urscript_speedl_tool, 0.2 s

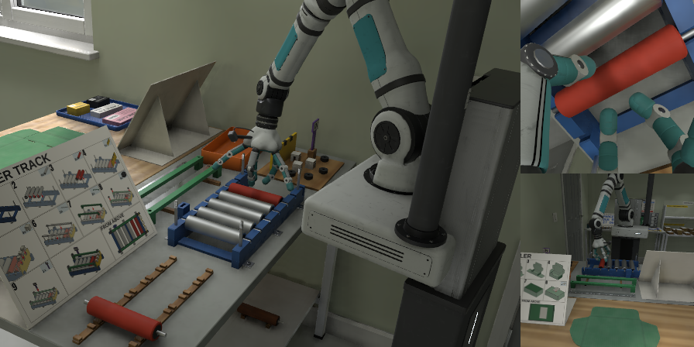R 36 660 1380, -11 98 -19, 39 22 89, 44, tips 0 -30 146, 112 -36 129, 16 26 146, -17 25 146, -111 -36 129. Base. Camera 756, 3 42 91, 100 -7 0

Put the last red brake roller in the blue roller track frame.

speedl(in_tool([0.020, -0.248, -0.006, -0.03, -0.01, -0.67]), a=5)
rq_move(180)
set_thumb([0.000, -0.005, 0.005])
set_index([0.000, 0.000, 0.000])
set_middle([0.005, -0.001, 0.005])
set_ring([-0.004, 0.003, 0.005])
set_little([-0.005, 0.000, 0.001])
set_base([0.000, 0.000, 0.00])
